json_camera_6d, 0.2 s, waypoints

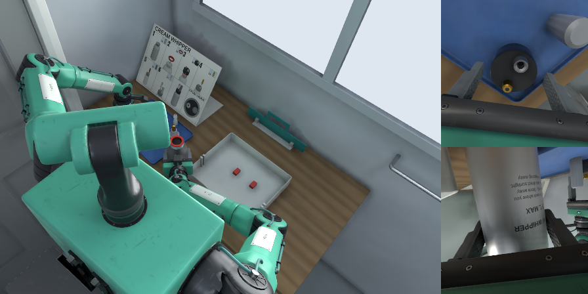R -173 20 1416, -13 -59 80, -99 5 -12, 79. L -413 -121 1573, -8 59 80, -22 78 -59, 87. Base. Camera 1270, 7 -59 -80
{"right": {"position": [-0.173, 0.020, 1.416], "rotation": [-0.032, 0.809, 0.587, -0.991, 0.049, -0.123], "gripper": 0.079}, "left": {"position": [-0.413, -0.121, 1.573], "rotation": [0.972, 0.225, -0.072, -0.224, 0.777, -0.589], "gripper": 0.087}, "base": [0.000, 0.000, 0.000]}

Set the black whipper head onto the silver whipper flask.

{"right": {"position": [-0.173, 0.020, 1.416], "rotation": [-0.034, 0.808, 0.588, -0.991, 0.049, -0.124], "gripper": 0.069}, "left": {"position": [-0.413, -0.112, 1.583], "rotation": [0.972, 0.226, -0.072, -0.224, 0.778, -0.587], "gripper": 0.087}, "base": [0.000, 0.000, 0.000]}
